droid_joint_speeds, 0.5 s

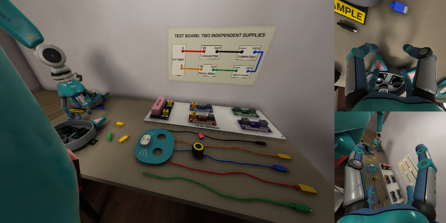R joints 36 57 -3 139 117 -53 82, 288 -111 453, 1 98 -18, 99 -3 -11, 126, tips 0 -73 123, 72 0 123, 0 72 123, -72 0 123. L joints 25 118 -87 113 -77 20 6, 175 624 65, 11 3 -99, 97 20 12, 80, tips 0 44 123, 44 0 123, 0 -49 127, -44 0 123. Torso joints 543. Base. Head 46 31. Camera 139 65 310, 60 61 -52, 72 -70 0

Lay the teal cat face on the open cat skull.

[0.00, 0.00, 0.00, 0.00, 0.00, 0.00, 0.00, 0.00, 0.000, 0.000, 0.000, 0.000, 0.000, 0.000, 0.000, 0.000, 0.000, 0.000, 0.000, 0.000, 0.00, 0.01, 0.00, 0.00, 0.01, 0.01, -0.01, 0.40, 0.000, 0.000, 0.000, 0.000, 0.000, 0.000, 0.000, 0.011, -0.007, 0.000, 0.000, 0.000, 0.000, 0.000, 0.000, 0.000, 0.00, 0.00]
